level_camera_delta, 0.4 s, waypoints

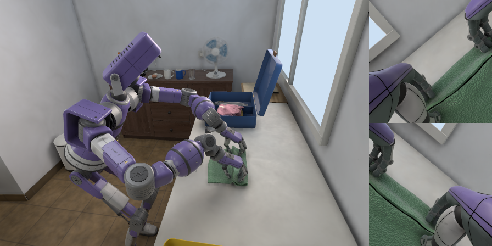R 168 667 692, 10 100 -2, 99 -10 -8, 27, tips 15 26 123, 21 67 125, 4 68 125, -12 64 121. L 203 670 853, 10 100 -2, -93 10 35, 29, tips 16 -27 123, 21 -69 124, 4 -72 125, -12 -69 121. Base. Camera 690, -4 49 87, 100 7 0

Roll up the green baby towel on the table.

R500500500500500500499t500499501i500499501m500498501r500497500 L500500500500500500502t499503501i500501501m500503500r500506500 B500500500
